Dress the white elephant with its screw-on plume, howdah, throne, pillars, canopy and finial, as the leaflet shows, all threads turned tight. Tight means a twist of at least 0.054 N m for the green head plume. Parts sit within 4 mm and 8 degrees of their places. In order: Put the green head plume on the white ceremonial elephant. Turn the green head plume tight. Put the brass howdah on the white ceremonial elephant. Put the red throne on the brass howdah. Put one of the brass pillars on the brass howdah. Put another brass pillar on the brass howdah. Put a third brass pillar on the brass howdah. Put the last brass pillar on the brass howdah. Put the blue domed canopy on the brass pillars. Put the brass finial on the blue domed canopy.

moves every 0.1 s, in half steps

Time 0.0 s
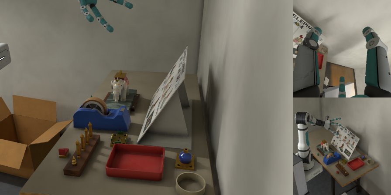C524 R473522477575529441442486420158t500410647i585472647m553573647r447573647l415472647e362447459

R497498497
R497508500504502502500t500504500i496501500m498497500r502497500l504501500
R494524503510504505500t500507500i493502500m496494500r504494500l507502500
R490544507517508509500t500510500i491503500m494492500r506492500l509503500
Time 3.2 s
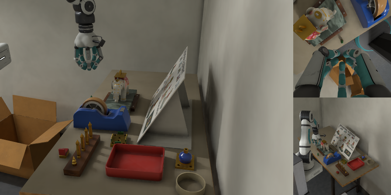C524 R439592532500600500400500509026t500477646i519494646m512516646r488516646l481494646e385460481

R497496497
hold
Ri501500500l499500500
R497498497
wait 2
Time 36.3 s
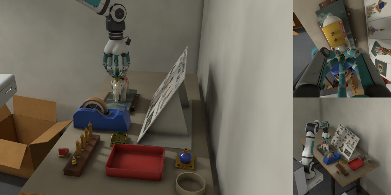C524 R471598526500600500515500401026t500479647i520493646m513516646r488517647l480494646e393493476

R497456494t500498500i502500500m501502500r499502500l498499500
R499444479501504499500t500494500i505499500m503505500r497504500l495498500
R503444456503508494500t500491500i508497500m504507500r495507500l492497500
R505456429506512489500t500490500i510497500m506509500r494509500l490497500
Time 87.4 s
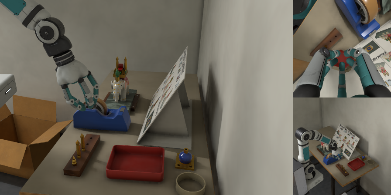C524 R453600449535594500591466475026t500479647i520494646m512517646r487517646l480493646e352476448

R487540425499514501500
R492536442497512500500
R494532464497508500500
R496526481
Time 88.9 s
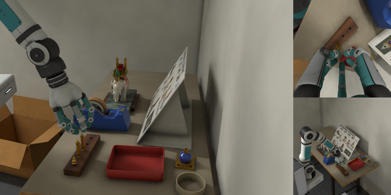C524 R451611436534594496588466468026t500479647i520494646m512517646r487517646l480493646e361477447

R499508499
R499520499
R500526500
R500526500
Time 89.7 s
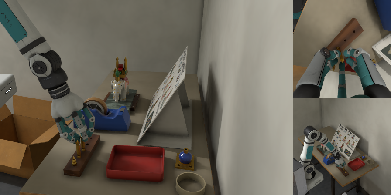C524 R451620436534594496588466468023t500481647i519494646m511516647r488516647l481494647e370479445

Rt500505500i496501500m497496500r503496500l504502500
Rt500505500i496501500m497496500r503496500l505502500
Rt500505500i496501500m497496500r503496500l505502500
Rt500505500i496502500m497495500r503496500l505502500
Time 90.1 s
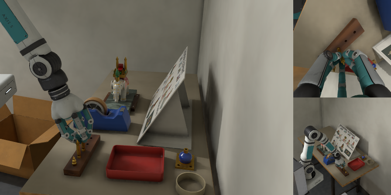C524 R451621436534594496588466468012t500487647i514495646m508511647r491512647l486496647e371479445

Rt500500499i496502500m500499499r501500499l505502499
Ri495502500l501500499
Ri495501500
Rt500504499i496501498m496495498r503495498l505501498
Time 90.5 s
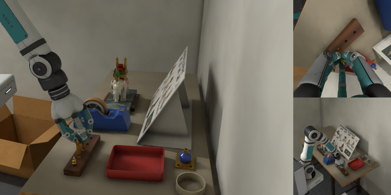C524 R451621436534594496588466468013t500487647i511496648m509511647r492512647l487496647e371479445

Rt500508497i492502494m493491495r506491495l510503495
Rt500509496i491503493m492490494r507490494l512504494
R499496499
R499482499
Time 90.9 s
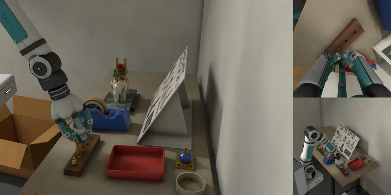C524 R451620436534594496588466468009t500488647i511496646m508510647r492511647l489496647e370479445

R501464501r507491494
R504446513500498500500m493490493l512504493
R506436527501492501500t500508495i490504494m492490492r508490493
R511432547501486501500t500509495m492489492r508489493l513504492
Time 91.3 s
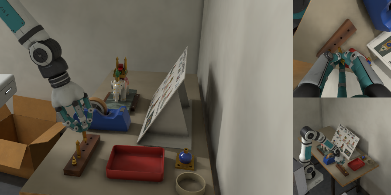C524 R452610439534594497589467470008t500489647i511496646m508509647r493510646l489496647e361477447

R516432567501482501500t500510494i488505493m491488492r509488492l515505491
R520434577500478503500
R520440580500476503500
R523444583501476501500m490488491
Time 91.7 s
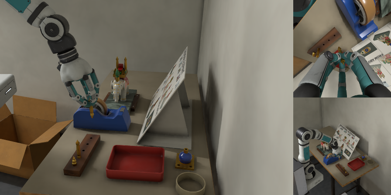C524 R456595455533594501593468485008t500489646i510496646m508509647r493510647l489496647e353476448

R523446586501478501500
R523448586500478503500
R523452588500478503500
R524454590501478504500
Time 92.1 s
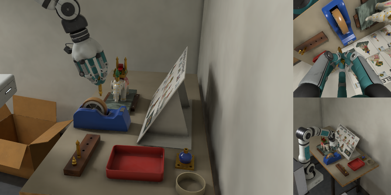C524 R461584475530595506595469501008t500489646i510496646m508509647r493510647l489496647e355476449

R524458590501480504500
R524460590501480501500i489505493
R524462593501480501500
R525466594501482501500
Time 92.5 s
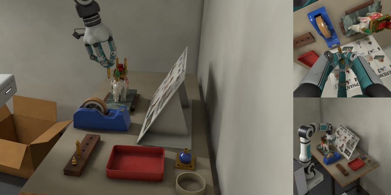C524 R467575496527596510595472516008t500489646i510496646m508509647r493510647l489496647e362477453

R524470596501482501500
R525478597500482503500
R525486597500484503500i490505494l515504491
R524504596500486500500
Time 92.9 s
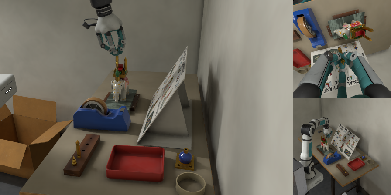C524 R473571519523597513592474528008t500489646i511496646m508509647r493510647l489496647e373481462

R521520587500486500500
R515538563501490501500
R509548536503494500500
R504542516
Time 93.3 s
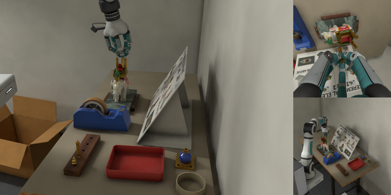C524 R477579534521597514590475535008t500489646i511496646m508509647r493510647l489496647e383486470

R498532504
R496520498
R497508497
hold
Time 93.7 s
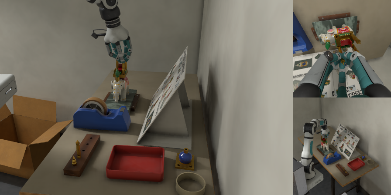C524 R476584535521597515590475536008t500489646i511496646m508509647r493510647l489496647e384487472

hold
Rt501511494i491505495
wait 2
R497498497
hold
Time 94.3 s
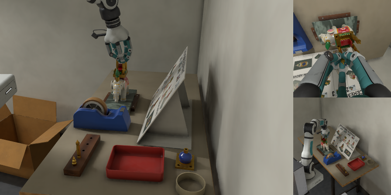C524 R476584534521597515590475535008t500489646i511496647m508509647r493510647l489496647e384487472

R497496497
hold
hold
R497500497500500497500
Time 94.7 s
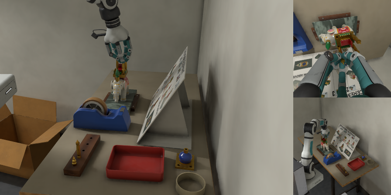C524 R476584534522596515590474535008t500489646i511496647m508509647r493510647l489496647e384487472

R496504496500500494500
R496506496
R497506497500500497500
R499506499
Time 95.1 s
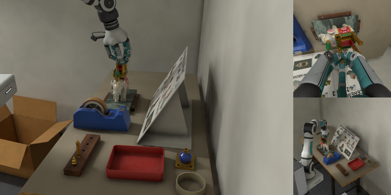C524 R476586534524596515589472535008t500489646i511496647m508509647r493510647l489496647e383486471

R499506499
R497506497
R497506497
R497506497
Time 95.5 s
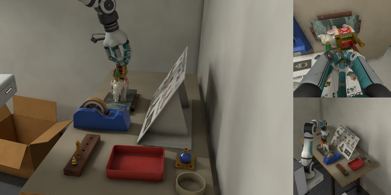C524 R476588534524596515589472535008t500489646i511496647m508509647r493510647l489496647e384487472

R499506499
R499504499
Rt501511493i491505494m490487490r509488491l515504490
hold
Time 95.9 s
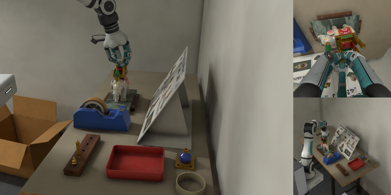C524 R476589534525596515589472535008t500489646i511496647m508509647r493510646l489496646e384487472

hold
Rt501511493
Rt501508495i493503496m493490493r507491494l511503493
Rt500503499i498501499m497496498r502497498l504501498
R497496497t500499500i501500500m500501500r500501500l499500500
hold
Rm500501500r500500499
Rt500499499i501500499m500500499r500500499l500500499
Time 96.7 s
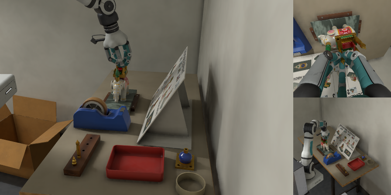C524 R476589534524596515589472535012t500487647i512496647m509511647r492512647l487496647e384487472

Rt500497499i503499499m502502499r498502499l498499499
Rt500493500i507498500m504505499r496505500l493498500
Rt500495501m503505500
Ri504499501r498503501l496499501
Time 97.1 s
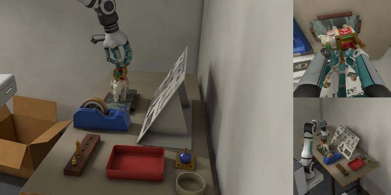C524 R476589534524596515589472535021t500481646i518494646m512514646r489515646l483494646e384487472

Ri501500500m500501500
R500494497t500498500i501500500m500502500r499501500l498499500
R500478497
R496460493
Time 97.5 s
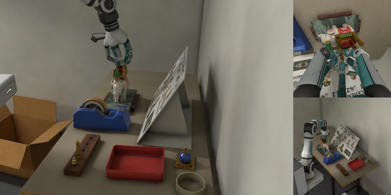C524 R476586534524596515589472535026t500479647i519494647m512517646r488517646l480493647e383487471

R491458473
R486464450500500497500
R479480421499502496500
R475494400499502496500
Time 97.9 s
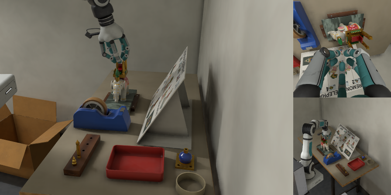C524 R473580521527595514589470535026t500479647i519494647m512517646r488517646l480493647e376482465

R472506392499502493500
R470512391497502491500
R470516391497502491500
R471520393497502491500
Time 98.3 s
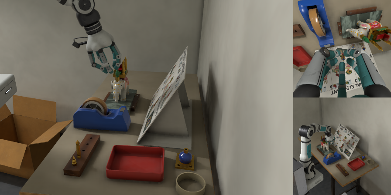C524 R467583497533593513587464534026t500479647i519494647m512517646r488517646l480493647e364478455

R471522393495502491500
R472524394492502494500
R472526394492504497500
R472528394493506498500
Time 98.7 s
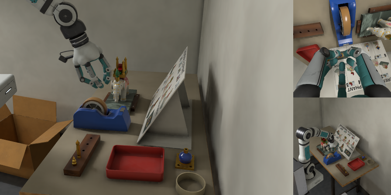C524 R461589473537592508586462534026t500479647i519494647m512517646r488517646l480493647e355476449

R472528394492506500500
R475530394490508501500
R477534396491510503500
R475536397493512504500
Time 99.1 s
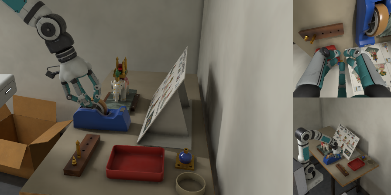C524 R455597450537593501588465531026t500479647i519494647m512517646r488517646l480493647e351476448

R475536400493512504500
R476538404493514504500
R480538417494514503500
R485536434496512501500
